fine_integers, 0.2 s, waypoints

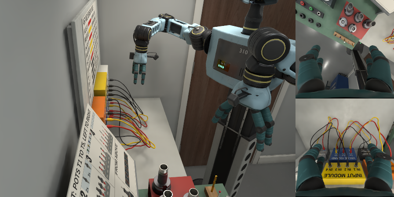R 348 -369 1180, 7 -4 -100, 49 87 0, 109, tips 19 -63 131, 19 63 131, -19 63 131, -19 -63 131. L 469 270 1306, 0 0 -100, 0 -100 0, 112, tips 19 66 131, 19 -66 131, -19 -66 131, -19 66 131. Base. Camera 952 484 1646, -54 -68 -49, -80 60 5
34800,-36923,117970,7820,29596,-310,10887,1894,-6251,13116,1857,6256,13131,-1857,6310,13145,-1857,-6321,13141,46920,27034,130596,31413,6,8,11170,1856,6611,13104,1857,-6614,13101,-1857,-6613,13101,-1857,6615,13101,0,0,0

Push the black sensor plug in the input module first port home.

43451,-35883,114232,7788,29440,-393,7172,1891,-4115,13107,1857,4339,13133,-1857,4378,13148,-1857,-4386,13145,47271,26963,130472,31409,4,-16,11170,1856,6612,13103,1857,-6614,13101,-1857,-6613,13101,-1857,6616,13100,3,0,0
